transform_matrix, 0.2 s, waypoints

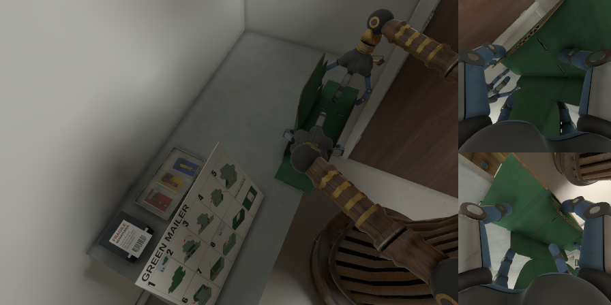R 570 -220 57, 2 39 -92, -24 89 37, 118, tips 0 -73 179, 81 0 179, 0 64 179, -84 0 179. L 502 39 72, 25 -67 -70, -24 65 -72, 143, tips 0 76 178, 86 0 179, 0 -86 179, -86 0 179. Base. Camera 274 614 972, 40 -31 -86, -70 -71 -7
right matrix: -0.969 -0.245 0.023 0.570 -0.217 0.894 0.392 -0.220 -0.116 0.375 -0.920 0.057; gripper: 0.118; thumb: 0.000 -0.073 0.179; index: 0.081 0.000 0.179; middle: 0.000 0.064 0.179; ring: -0.084 0.000 0.179
left matrix: -0.938 -0.240 0.250 0.502 -0.347 0.655 -0.672 0.039 -0.002 -0.717 -0.697 0.072; gripper: 0.143; thumb: 0.000 0.076 0.178; index: 0.086 0.000 0.179; middle: 0.000 -0.086 0.179; ring: -0.086 0.000 0.179
base: 0.000 0.000 0.000

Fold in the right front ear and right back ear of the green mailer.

right matrix: -0.970 -0.240 0.033 0.571 -0.208 0.896 0.392 -0.220 -0.124 0.373 -0.919 0.055; gripper: 0.085; thumb: 0.000 -0.056 0.179; middle: 0.000 0.045 0.179
left matrix: -0.942 -0.216 0.258 0.501 -0.336 0.636 -0.694 0.042 -0.014 -0.741 -0.672 0.054; gripper: 0.193; thumb: 0.000 0.126 0.167; index: 0.085 0.000 0.178; ring: -0.081 0.001 0.180
